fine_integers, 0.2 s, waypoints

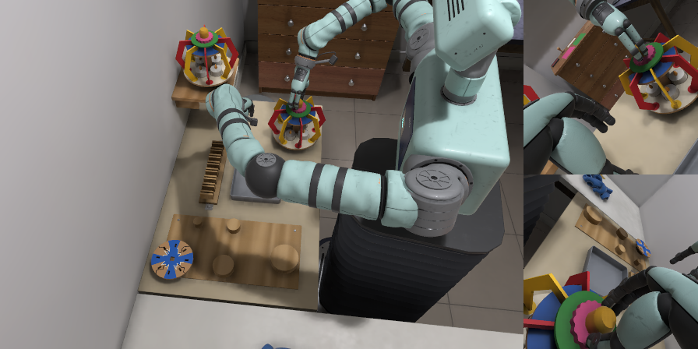R 370 -264 174, 0 0 -100, 25 97 0, 30, tips 12 18 104, 17 60 105, 3 61 105. L 499 -103 211, -2 -3 -100, 5 100 -3, 61, tips 13 -3 105, 18 -76 105, 3 -76 105. Base. Camera 243 674 1082, 15 -56 -81, -97 -25 0
36975,-26381,17434,-3880,-31154,74,3043,1203,1778,10440,1739,6047,10528,297,6116,10546,49908,-10320,21078,-740,-31184,525,6063,1267,-273,10467,1766,-7562,10538,334,-7631,10547,0,0,0

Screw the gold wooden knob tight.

36878,-26203,17464,3228,-31230,60,2997,1194,1803,10444,1742,6079,10526,299,6125,10542,49906,-10351,21111,-606,-31263,367,6101,1274,-250,10463,1762,-7582,10537,339,-7608,10547,1,2,3
